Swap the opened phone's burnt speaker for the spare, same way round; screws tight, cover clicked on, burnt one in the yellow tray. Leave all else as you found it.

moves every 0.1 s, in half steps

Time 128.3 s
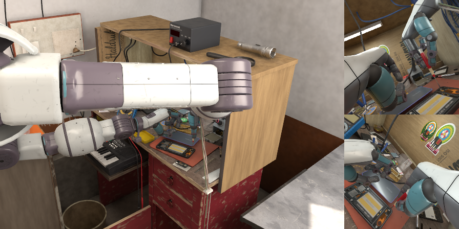C528 R529683553497600509521492597000t522544653i525570655m509556579e531575423 L510691569570566527446574461000t524455633i527428635m509446593e350678508

hold
R500500500
R500494500
R497494499500516500500
R497496499500538500500e500540481
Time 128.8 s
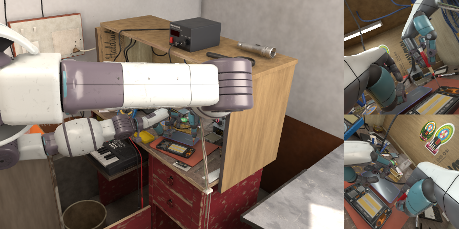C528 R529682553497600508522492597000t521544653i525570655m509556579e531576422 L510692569570566527445574461000t524455633i527428635m509446593e350678508

R495500496500552500500
R499496498501558497500
R499498498501574497500e485552514
R496500501501594497500e476550544
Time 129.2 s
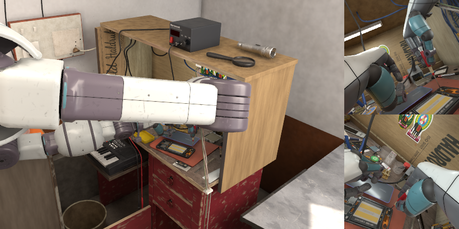C528 R528682553499600509556493583000t521544653i525570655m509556579e529587421 L510691569570566527445574461000t524455633i527428635m509446593e350678507

R496498501501608497500e466546572
R493502500498612497500
R494502499498614497500e443544606
R493502500498610497500
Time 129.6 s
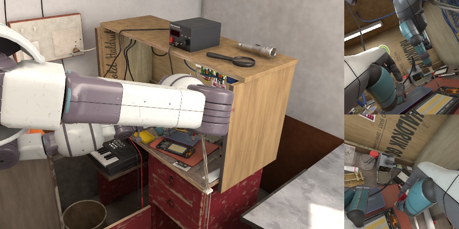C528 R528682552505600507599494513000t521544653i525570655m509556579e522596436 L510691569570566527446574461000t524455633i527428635m509446593e350678507

R496502501497576495500
R496502501495536496500
hold
hold
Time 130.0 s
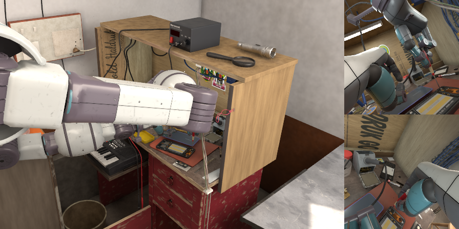C528 R527682552508600504597493478000t521544653i525570655m509556579e515601446 L510691569570566527446574461000t524455633i527428635m509446593e350678507

hold
hold
R502502499
R503502498
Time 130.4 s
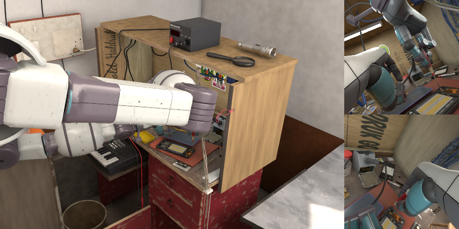C528 R527682552509600503597492479000t521544653i525570655m509556579e515601447 L510691569570566527446574461000t524455633i527428635m509446593e350678507

R503502498
R502502499
R500504500
hold
